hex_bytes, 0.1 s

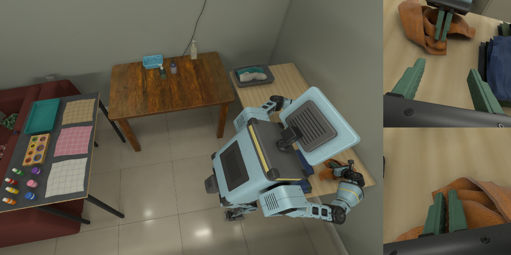R 943 1369 571, -11 62 78, 99 -1 15, 7. L 899 1260 715, 13 62 -78, -99 0 -17, 61. Base. Camera 2207, -3 83 55, 100 4 0

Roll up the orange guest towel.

8117F77D0800800800F5B80B804824800800800725800800800
